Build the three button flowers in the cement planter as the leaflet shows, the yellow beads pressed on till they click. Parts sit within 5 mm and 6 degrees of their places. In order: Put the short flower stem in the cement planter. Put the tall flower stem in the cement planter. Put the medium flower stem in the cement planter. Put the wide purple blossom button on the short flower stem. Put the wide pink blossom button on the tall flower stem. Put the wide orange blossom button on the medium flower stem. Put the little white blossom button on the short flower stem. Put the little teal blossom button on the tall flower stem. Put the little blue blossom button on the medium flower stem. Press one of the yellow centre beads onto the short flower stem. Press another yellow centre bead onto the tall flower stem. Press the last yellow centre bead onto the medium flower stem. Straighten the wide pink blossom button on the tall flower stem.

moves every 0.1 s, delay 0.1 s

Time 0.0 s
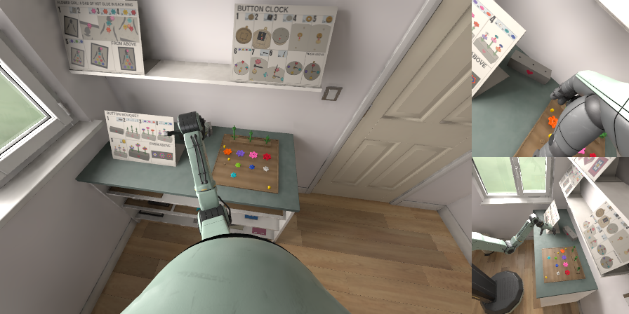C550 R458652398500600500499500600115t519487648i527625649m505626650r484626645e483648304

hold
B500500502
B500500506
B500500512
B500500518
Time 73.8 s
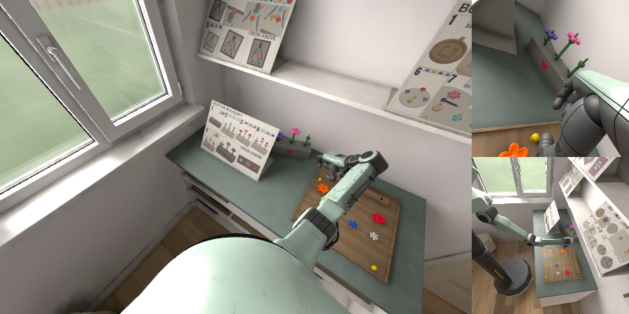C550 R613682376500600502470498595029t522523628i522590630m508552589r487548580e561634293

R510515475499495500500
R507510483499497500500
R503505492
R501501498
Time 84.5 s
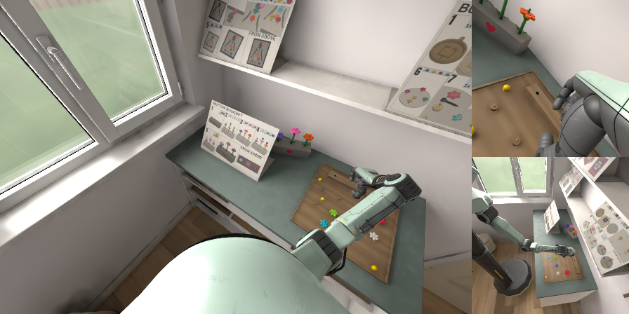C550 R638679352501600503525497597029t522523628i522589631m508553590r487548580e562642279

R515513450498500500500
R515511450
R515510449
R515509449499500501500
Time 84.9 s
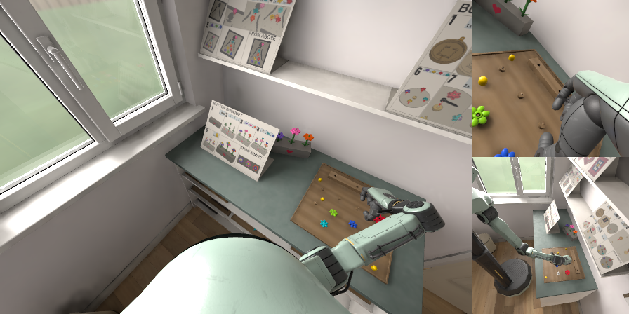C550 R644684330501600502525498597029t522523628i522589631m508553590r487548580e562645268

R515507452
R513505457498500500500
R510504468
R507502479
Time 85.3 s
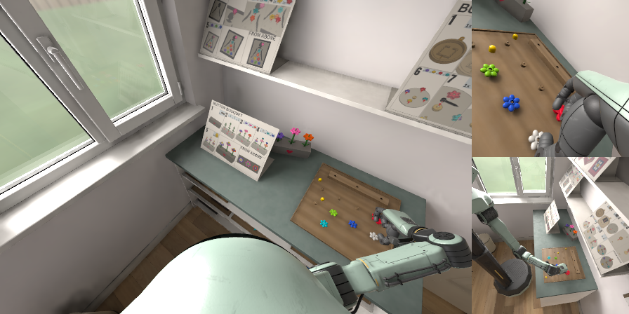C550 R650688309500600501525499597029t522523628i522589631m508553590r487548580e565645259

R503501490
R500501497
hold
R500500500
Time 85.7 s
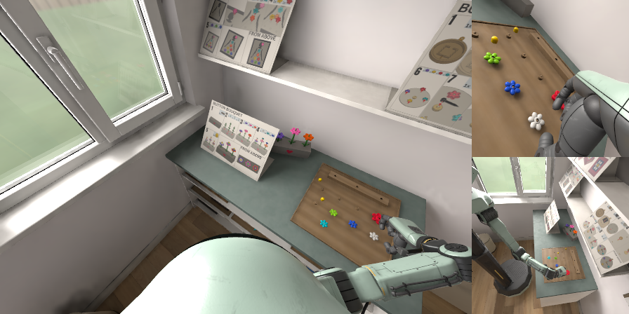C550 R652689303500600500525500597029t522523628i522589631m508553590r487548580e566644257

Rt500501501i500498500
R498501502500498500500t500505500i500495500
R497503504500495500500
R496504505500491500500t500504500
R496505505500488500500t500503500i500497499m500500499r500500499
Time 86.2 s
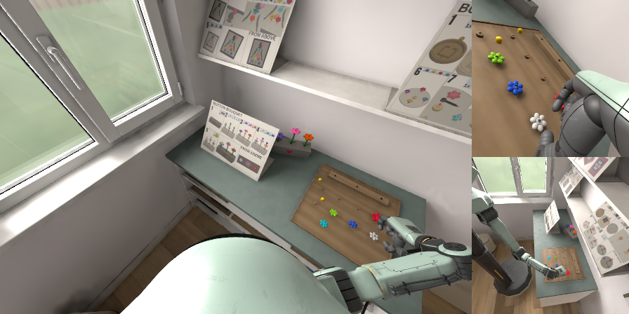C550 R651690304500600500520500598023t522527628i522585631m508553590r487548580e566644257

R496507505500487500500t500499500i500499500m499500500r500500501
R497509504500487500500t500499500i500499500r500500501
R498509502500489500500t501500500i500501500
R499508501500492500500
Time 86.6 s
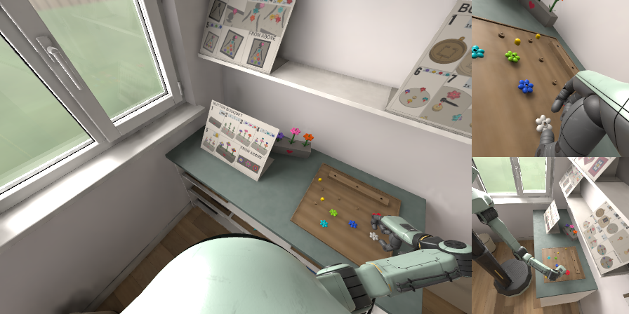C550 R650693306501600500500500600022t522527629i523584630m507553589r487548580e570641258

R499510500500496501500t500501500m501500500
R500510500
R500507500r500500499
hold
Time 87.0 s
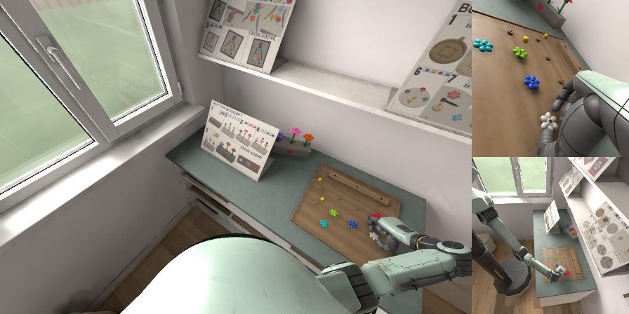C550 R650697306500600500495500600021t522529629i523584630m508553589r487548580e572638259

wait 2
Rt500503500i500497500
Rt500505500i500495500
hold
Ri500495500
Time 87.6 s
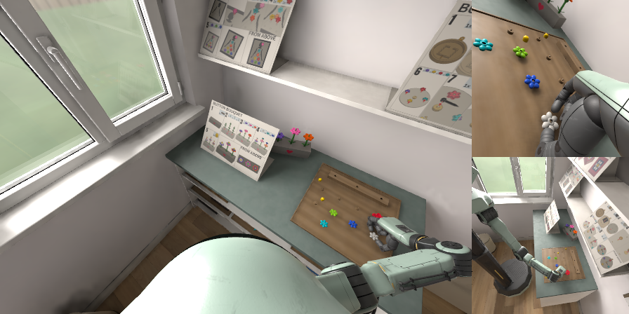C550 R650698306500600500495500600017t522531629i523582630m508553589r487548579e572638259

Ri500495500
Rt500497500i500500501
Rt500499499i500499499m500500499
Rt501503498i501498498m500499496r500500497
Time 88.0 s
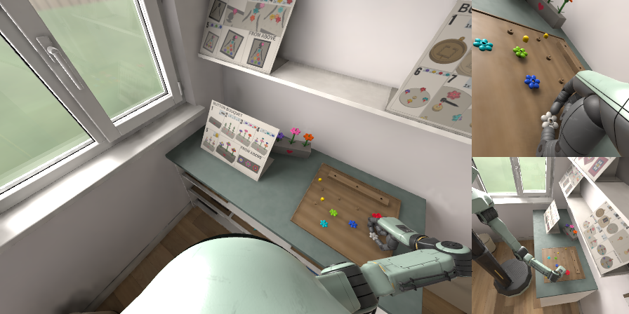C550 R650697306500600500495500600014t522532629i523578631m508553589r487548579e572638259

R500497500t501505499i501495498r500500496
R500493500t500503499i500497499m500500496
R499490502t500501499m500500496r500500497
R496490505m500500496r500500497
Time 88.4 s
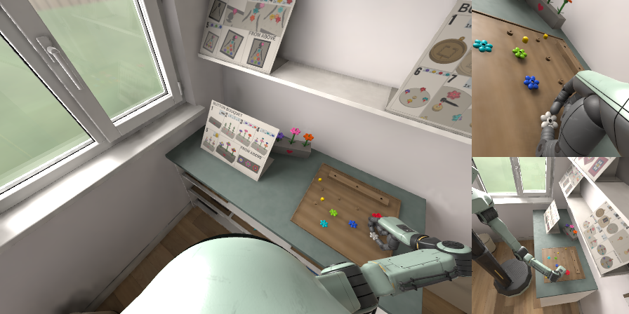C550 R650696306500600500495500600013t523533629i523578630m508552585r487548576e572638259

R490490514m500500497r500501497
R482490524500501500500m500501498
R476489534
R471488541500502500500t499502499r500501499
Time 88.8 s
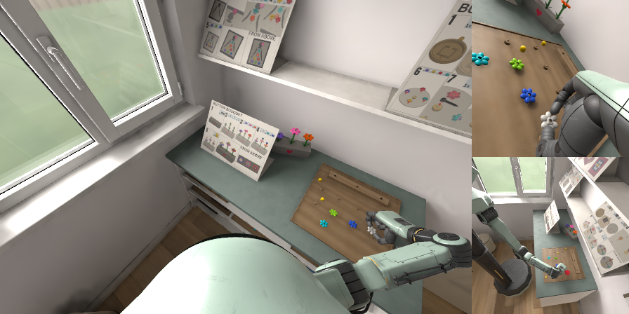C550 R645692312500600500496500600013t523533628i523578630m508553581r487549572e568641262

R469486544501503500500i501496499m500500499
R468486544501503500500t500503499i501495499m500500498r500501498
R469485543500503500500i501495498m500500497r500501497
R469484543500503501500t500504498i501494497m500501497
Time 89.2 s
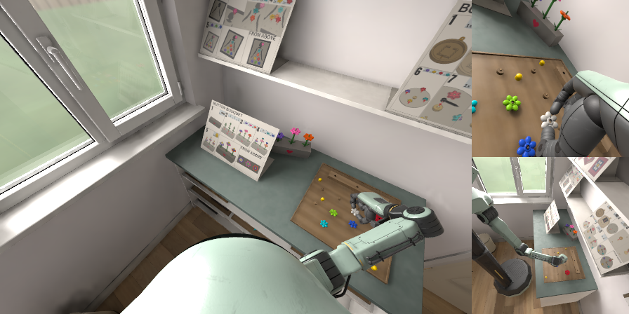C550 R632686331501600500500500600013t522533629i524578631m508553580r487550571e559647268

R468483543501503501500t500505498r500501498
R468482542501503500500
R468482542501503500500m500500499r500501499
R469481542501504500500
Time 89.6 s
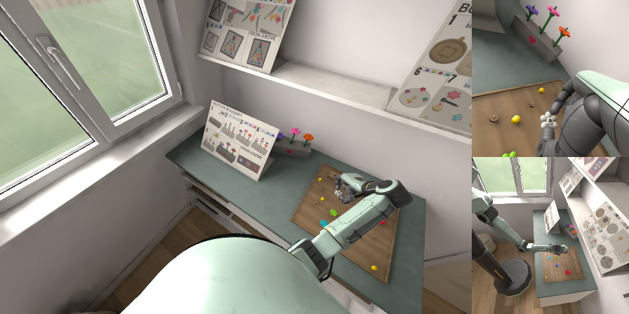C550 R618678349500600500504500600014t523533629i524578630m508554577r487551568e552649276

R469480542501504500500
R469480542500504500500
R469480542500503500500
R469481543501503500500
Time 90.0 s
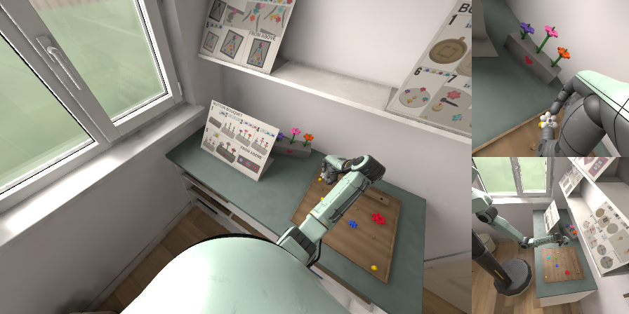C550 R605670368501600500511500599014t523533629i524577630m508554576r487552568e547648285

R470483544501504500500
R471485545501504500500t499503498i500496499
R472487546501503500500t499504498i500495498
R472490547501503500500t499503498
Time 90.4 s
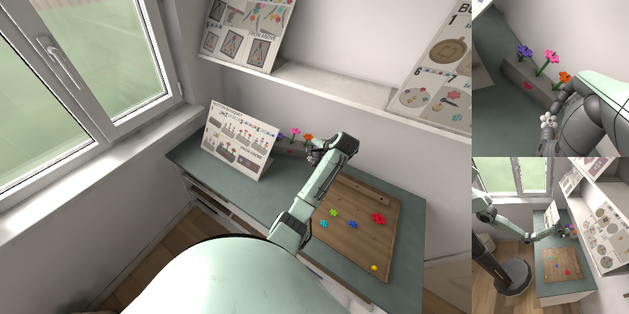C550 R591662388500600501516499599014t523533629i523578630m508554576r487552568e543644297

R473492548501504500500i501495498
R475494549501503500500t500504498i501494498
R475495550501503500500i501494497
R475497550501503499500
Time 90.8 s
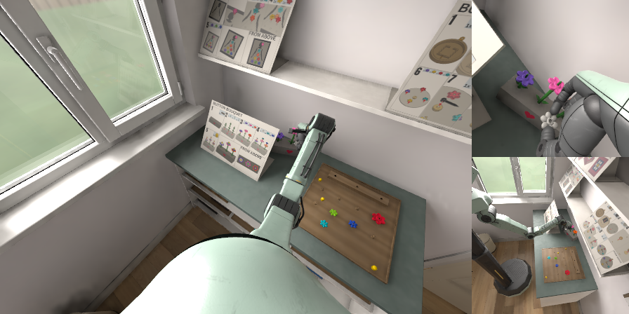C550 R580659409500600501521499598014t522533629i523578631m508554576r487552568e539636309

R477499548501502499500t500505497
R480500545501502499500
R484500538
R488501527502501500500
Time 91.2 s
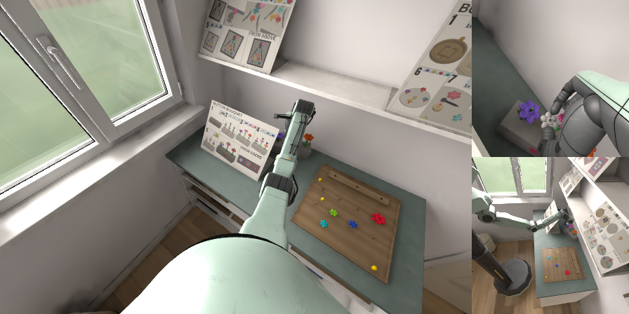C550 R569658430500600500525500597013t522533629i523578631m508554576r487552568e534624323

R494501515
R498501506
Rt500503498i501494498
Rt500501499i501496499
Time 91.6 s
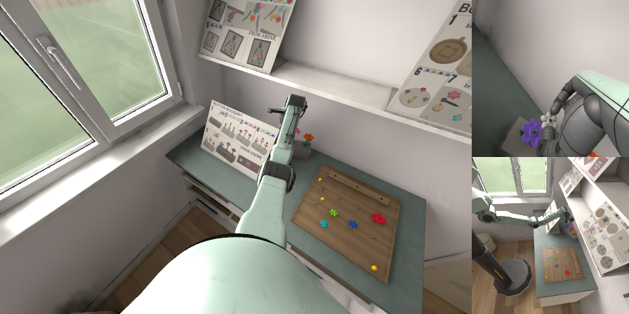C550 R566658438500600501526499597013t522533629i523578631m508554576r487552568e533617328

Rm500500502r500499502
Rm500499503
Rm500499503r500498503
R500505500498501500500m500499502
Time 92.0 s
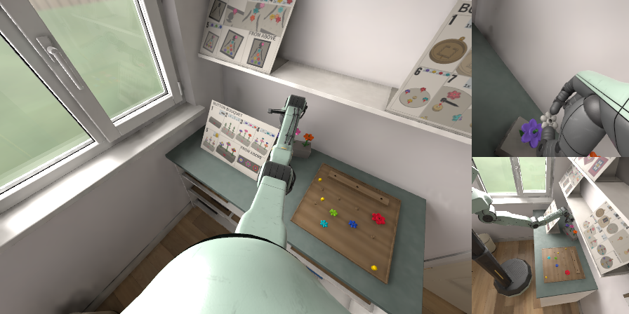C550 R566658438500600502526498597013t522533629i524578631m508554578r487551569e533618327

R499511500496502500500
R499516501495503501500
R500518502495503501500
R500517501496502501500m500500501
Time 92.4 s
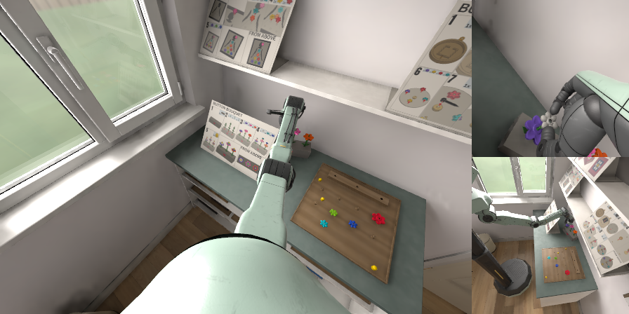C550 R566663438499600497528503596013t522533629i524578631m508553580r487550571e533615329

R500514500t500502499
R500508499m500501499r500501499
Rt499501499m500501500r500501500
hold
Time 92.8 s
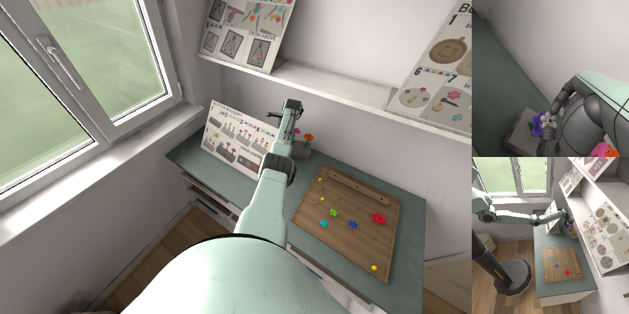C550 R566669438498600493530507595013t522533629i524578631m508553580r487550571e533612331

Rm500500501r500499501
Rt500501499
hold
R501501501
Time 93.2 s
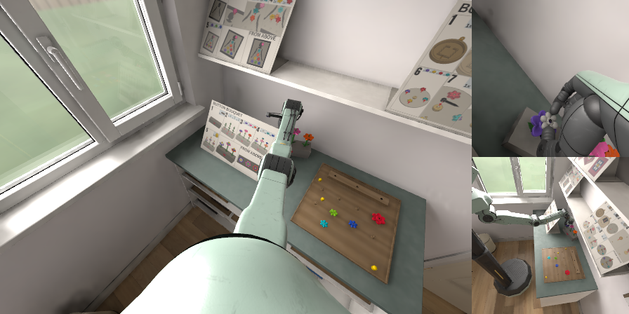C550 R566669438499600493530507595013t522533629i524578631m508553580r487550571e533612331

R501503501
R500505500
R500505500
R500505500
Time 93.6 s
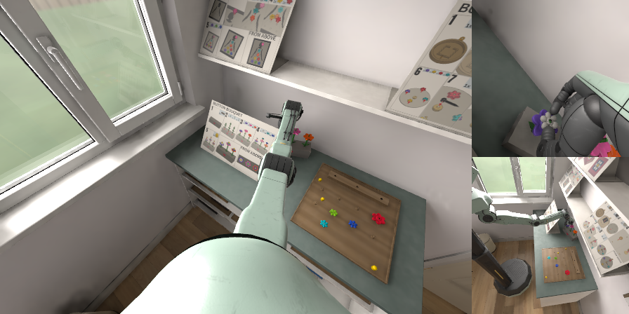C550 R566671438498600493530507595013t522533629i524578631m508553580r487550572e533612331

R500505500
R500506500
R500504500
hold
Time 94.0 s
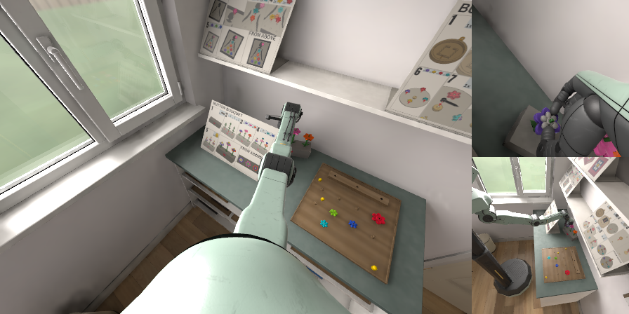C550 R566673438499600493530507595013t522533629i524578631m508553580r487550572e533612331

hold
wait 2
R499502499
hold
Rt500502499
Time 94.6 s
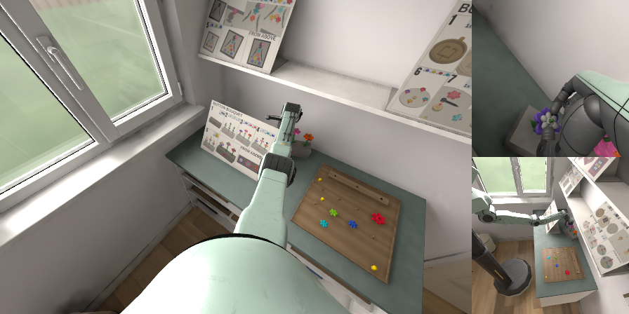C550 R566673438499600493530507595013t522533629i524578631m508553580r487550572e533612331

R500502500i500496498m500500499r500501499
Rt500503498i500495498m500500498r500501498
Rt500504498m500500497r500501497
hold
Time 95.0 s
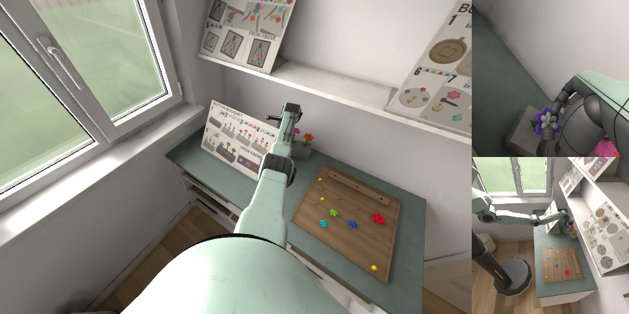C550 R566673438499600494530507595013t522533629i523578630m508553579r487551571e533612331

Rt500502499i500497499m500500499r500501500
R500501500t500499500i500499500m500500502r500500502
Ri500501500
Rt500499500
